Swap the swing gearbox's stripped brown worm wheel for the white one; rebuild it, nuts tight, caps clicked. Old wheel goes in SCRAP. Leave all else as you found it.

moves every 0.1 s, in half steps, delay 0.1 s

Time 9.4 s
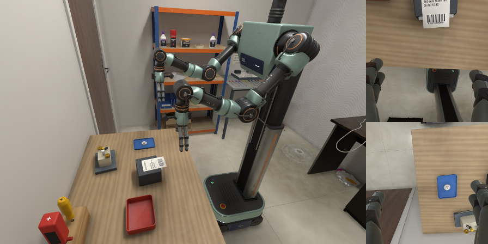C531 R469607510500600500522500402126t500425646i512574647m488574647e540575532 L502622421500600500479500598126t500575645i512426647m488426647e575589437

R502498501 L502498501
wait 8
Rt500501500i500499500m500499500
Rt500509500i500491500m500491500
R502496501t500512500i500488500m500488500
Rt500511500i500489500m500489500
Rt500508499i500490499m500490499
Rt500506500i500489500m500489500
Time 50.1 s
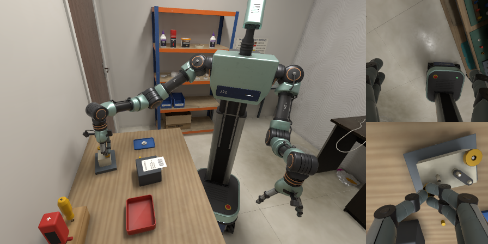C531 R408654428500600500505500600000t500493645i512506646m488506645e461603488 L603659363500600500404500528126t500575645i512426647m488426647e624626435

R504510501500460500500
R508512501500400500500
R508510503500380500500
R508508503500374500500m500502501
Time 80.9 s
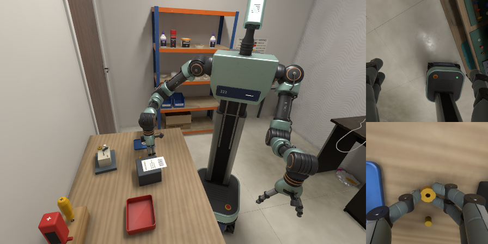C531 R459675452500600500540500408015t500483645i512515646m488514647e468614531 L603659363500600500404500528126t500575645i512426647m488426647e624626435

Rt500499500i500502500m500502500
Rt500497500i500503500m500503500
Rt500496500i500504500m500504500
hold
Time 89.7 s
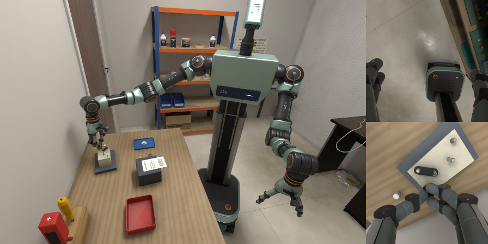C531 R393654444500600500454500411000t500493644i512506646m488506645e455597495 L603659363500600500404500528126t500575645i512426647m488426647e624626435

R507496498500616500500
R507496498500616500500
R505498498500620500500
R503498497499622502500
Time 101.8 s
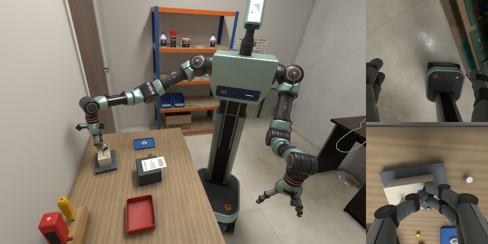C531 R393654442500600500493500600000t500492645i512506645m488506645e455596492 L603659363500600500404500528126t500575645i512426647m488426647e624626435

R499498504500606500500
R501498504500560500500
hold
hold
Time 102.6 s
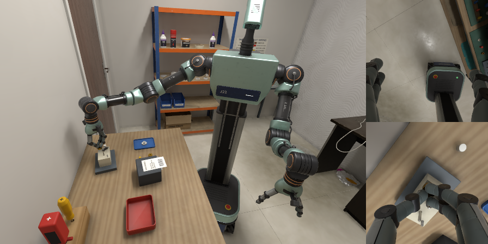C531 R393655442500600500532500595000t500493645i512505645m488506645e455596492 L603659363500600500404500528126t500575645i512426647m488426647e624626435

R508506501500376500500
R508506501500376500500t500500499
R509506503500376500500
R509506505500376500500
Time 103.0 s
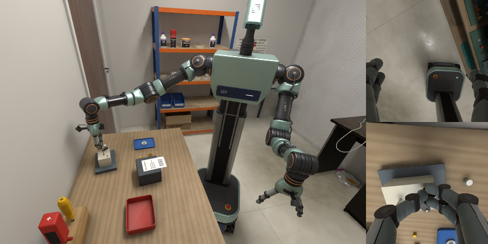C531 R394655442500600500447500585000t500493644i512506644m488506644e456597493 L603659363500600500404500528126t500575645i512426647m488426647e624626435

R509506505501378498500
R507506505501378498500t500501501
R506506506501380498500
R506506506500380500500
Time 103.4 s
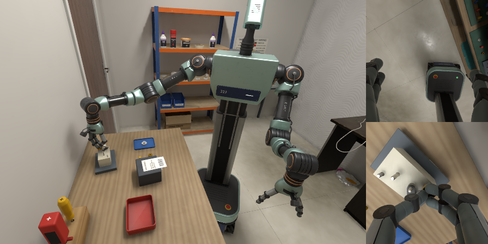C531 R394655443500600500401500515000t500493644i512506644m488505644e455597494 L603659363500600500404500528126t500575645i512426647m488426647e624626435

R504506508500380500500
R502506507501382498500t500499500
R500506506501382498500
R501506504500382500500t500498500
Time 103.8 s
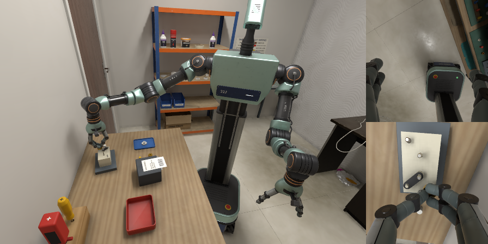C531 R394655444500600500424500435000t500493645i512506645m488506644e455597495 L603659363500600500404500528126t500575645i512426647m488426647e624626435

R501506504500382500500
R499506504502382501500
R499506504502382501500
R499506504500380500500
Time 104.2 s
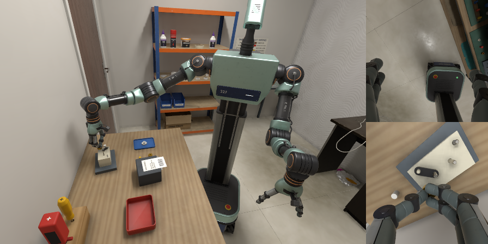C531 R393655444500600500498500400000t500492644i512505644m488505644e455597494 L603659363500600500404500528126t500575645i512426647m488426647e624626435

R497506501500380500500
R497506501500382500500
R498506499502384501500
R499504497502380501500
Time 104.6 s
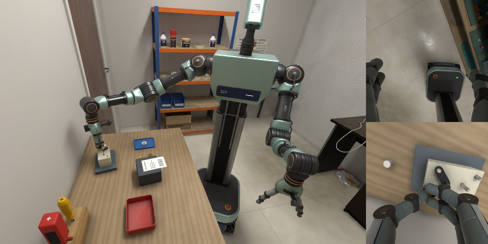C531 R392655444500600500574499433000t500492644i512505644m488505644e455596493 L603659363500600500404500528126t500575645i512426647m488426647e624626435

R501496498500382500500t500501501
R501488498500404500500
R502488501499484502500t500502500
R505490504499568502500t500501500
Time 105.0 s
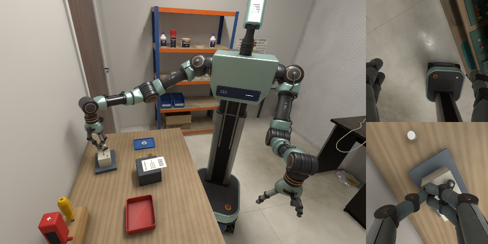C531 R392654443500600500600500498000t500493645i512506645m488506645e455596492 L602659363500600500404500528126t500575645i512426647m488426647e624626435

R506494508500610500500
R506496506498618499500t500499500
R507496505500618500500
R507498505500618500500
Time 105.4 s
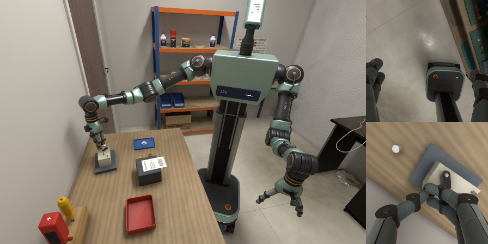C531 R392653444500600500571500429000t500493645i512506645m488506645e455596494 L603659363500600500404500528126t500575645i512426647m488426647e624626435

R508498503500618500500
R508496503500616500500
R508496503500618500500
R508496503500618500500
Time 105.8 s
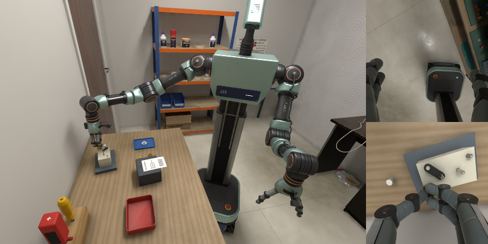C531 R393653444500600500494500400000t500492645i512506645m488506645e455597495 L603659363500600500404500528126t500575645i512426647m488426647e624626435

R506496500500618500500
R507496498500618500500
R507498498500616500500
R507498498500618500500
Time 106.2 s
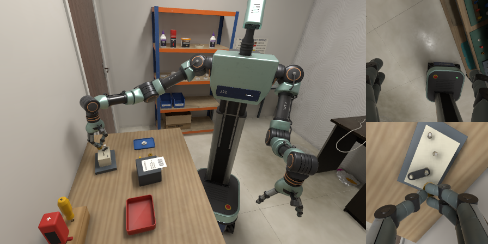C531 R394653444500600500421501439000t500492645i512506645m488506645e455597495 L603659363500600500404500528126t500575645i512426647m488426647e624626435

R505498498499616502500
R503496497499616502500
R503496497500618500500
R501496496498620499500
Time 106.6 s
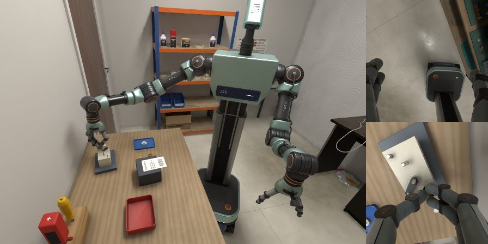C531 R394653443500600500402500518000t500492645i512506645m488506645e455597495 L603659363500600500404500528126t500575645i512426647m488426647e624626435

R501498498500622500500
R498498499500624500500
R498498499500624500500
R498496499500622500500
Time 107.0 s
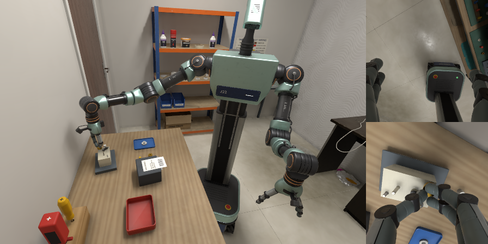C531 R394654442501600500451500587000t500492645i512506645m488506645e455596493 L603659363500600500404500528126t500575645i512426647m488426647e624626435

R500496500500624500500
R499498502500622500500
R499500504502606501500
R501498504502560501500
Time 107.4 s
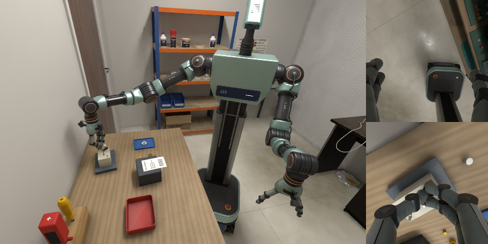C531 R393654442501600500536500593000t500492645i512506645m488506645e455596491 L603659363500600500404500528126t500575645i512426647m488426647e624626435

R503496503499520502500
hold
hold
R504506501500452500500
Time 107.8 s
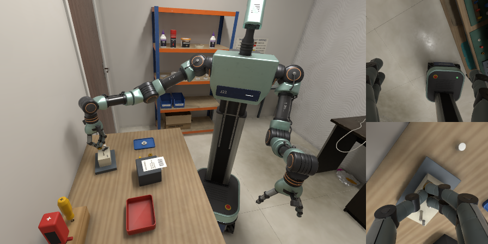C531 R393654442500600500552500586000t500492645i512506645m488506645e455596492 L603659363500600500404500528126t500575645i512426647m488426647e624626435

R506514500500406500500
R508510501500382500500
R510506501500380500500
R509506503500376500500t500500499
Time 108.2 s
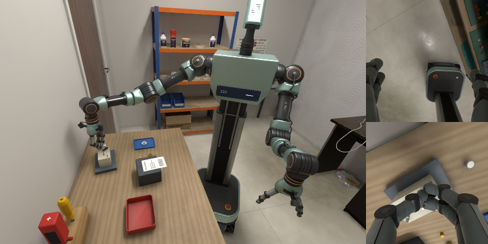C531 R393655442500600500490500599000t500493645i512505645m488506644e455596492 L603659363500600500404500528126t500575645i512426647m488426647e624626435

R509506505500376500500
R509506505500376500500
R509506505503374499500
R506506506503380499500t500501501m500502501
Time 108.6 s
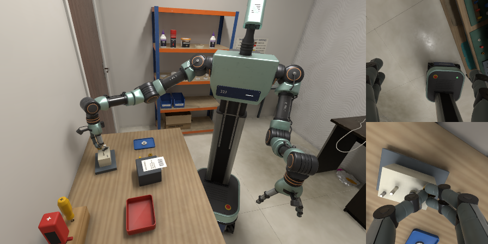C531 R394655443499600499416500554000t500492644i512505644m488505644e455597494 L603659363500600500404500528126t500575645i512426647m488426647e624626435

R506506506501380498500
R506506508500382500500
R504506508500380500500
R502506507500384500500i500499500m500501500
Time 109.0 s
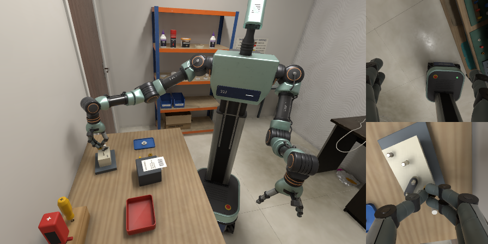C531 R394655443499600500404499472000t500493645i512506645m488506644e455597495 L603659363500600500404500528126t500575645i512426647m488426647e624626435

R500506506501382498500t500499500
R498506506502384501500t500498500
R498506506502382501500
R498506506500384500500
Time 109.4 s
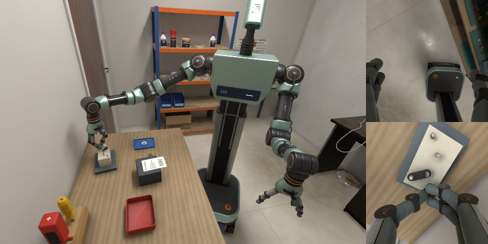C531 R394655444500600500457500410000t500492644i512505644m488506644e455597495 L603659363500600500404500528126t500575645i512426647m488426647e624626435

R499506504500380500500
R497506503500380500500
R497506501502382501500
R498506499502384501500
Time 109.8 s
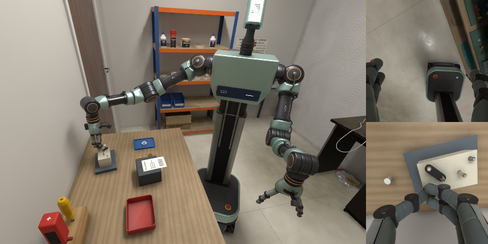C531 R393655444500600499540499409000t500492644i512505644m488506644e455596494 L603659363500600500404500528126t500575645i512426647m488426647e624626435

R498506499500382500500
R499504497500380500500
R499496497500382500500
R501488498500404500500
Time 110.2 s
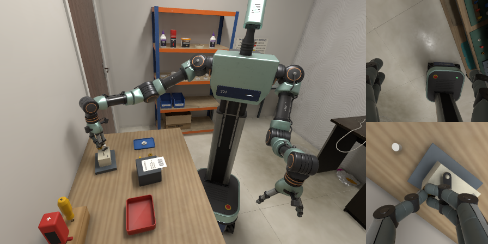C531 R392655444500600500595500470000t500492644i512505644m488506644e455596492 L603659363500600500404500528126t500575645i512426647m488426647e624626435

R502488501500486500500t500501500
R504490506499570502500
R506494506499610502500
R506496506500616500500
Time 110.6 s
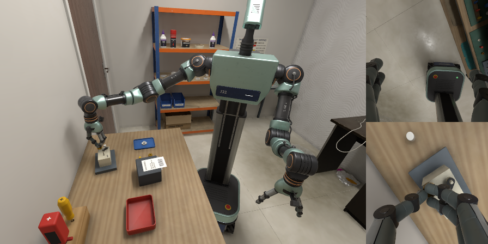C531 R392653444500600500593500464000t500493644i512505645m488506644e455596494 L603659363500600500404500528126t500575645i512426647m488426647e624626435

R507496505500616500500
R507496505500616500500
R507498505500618500500
R508498503498618499500
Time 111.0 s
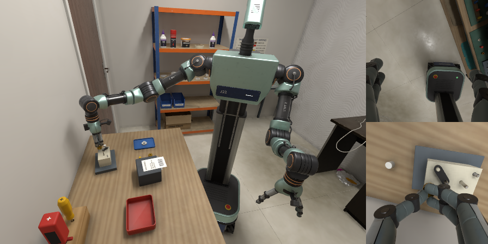C531 R393653444500600500536500407000t500493644i512505645m488506644e455596495 L603659363500600500404500528126t500575645i512426647m488426647e624626435

R508496501498618499500
R508496501500616500500
R506496500500620500500
R506498500500616500500
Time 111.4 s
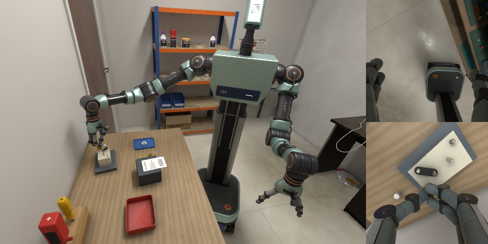C531 R394653444500600500454500411000t500493644i512505645m488506644e455597496 L603659363500600500404500528126t500575645i512426647m488426647e624626435

R506498500500618500500
R507498498500618500500
R505496498500618500500
R503496497500618500500
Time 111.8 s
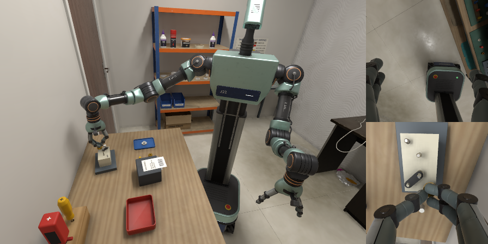C531 R394653444500600500403500477000t500493644i512505645m488506644e455597496 L603659363500600500404500528126t500575645i512426647m488426647e624626435

R501496496500618500500
R501496496500622500500
R501496496500624500500
R501498498500624500500
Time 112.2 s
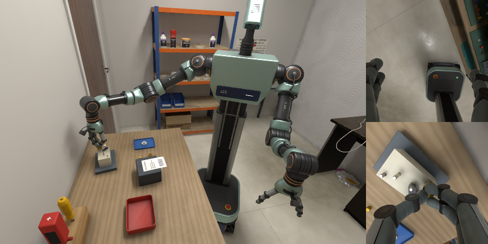C531 R394653443500600500419500558000t500493644i512505645m488506644e455597494 L603659363500600500404500528126t500575645i512426647m488426647e624626435

R500498500500624500500
R497498501500624500500
R497496501499624502500
R499498502499622502500
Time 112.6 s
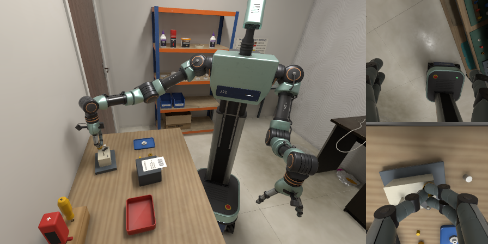C531 R393653442501600500494500600000t500493644i512505645m488506644e455596492 L603659363500600500404500528126t500575645i512426647m488426647e624626435

R499498504500606500500
R501498503500560500500
hold
R503498503500502500500
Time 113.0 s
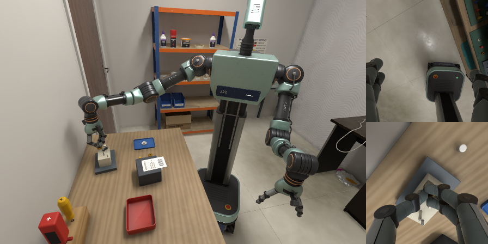C531 R393654442500600500551500586000t500493644i512505645m488506644e455596492 L603659363500600500404500528126t500575645i512426647m488426647e624626435

R503496503
hold
hold
R506506502500452500500
